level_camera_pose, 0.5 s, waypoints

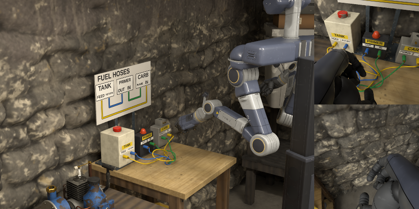R 568 645 2409, -59 79 -17, -27 1 96, 13, tips 18 27 106, 18 67 108, 6 44 74, -10 40 66, -21 39 59. L 139 728 2072, 3 80 60, 100 0 -6, 13, tips 17 -27 106, 17 -67 108, 6 -43 74, -10 -40 66, -22 -39 59. Base. Camera 907, 0 28 96, 100 0 0
R642661852441579483473501596013t500500500i500500500m500500500r500500500l500500500 L535682768503580560600500494013t500500500i500500500m500500500r500500500l500500500 B500500500

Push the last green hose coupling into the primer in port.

Rm500500499 L535681768506581559599500490013i500499500m500500499
